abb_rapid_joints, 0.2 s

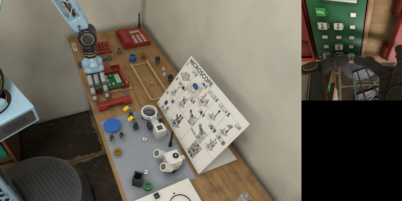R joints -37 41 -35 131 45 24 78, 518 27 47, -5 -10 -99, -38 -92 11, 9, tips 0 -18 158, 30 110 168, 0 14 160, -30 114 166. Torso joints 493. Base. Camera 21 -802 933, 51 46 -72, 70 -71 5
MoveAbsJ [-36.8,40.7,-34.8,131.1,44.9,23.9,77.8], vmax, fine, tool0;
g_MoveTo 9.4;
Set_thumb [0.0,-18.5,158.4];
Set_index [30.3,109.6,168.3];
Set_middle [0.0,14.2,160.2];
Set_ring [-30.3,113.8,166.2];
Set_torso [492.8];
Set_base [0.0,0.0,0.0];

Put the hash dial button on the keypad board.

MoveAbsJ [-36.1,41.1,-34.0,131.1,45.5,23.2,77.2], vmax, fine, tool0;
g_MoveTo 0.0;
Set_thumb [0.0,-15.6,156.6];
Set_index [30.3,108.6,168.6];
Set_middle [0.0,10.5,158.3];
Set_ring [-30.3,115.4,165.2];
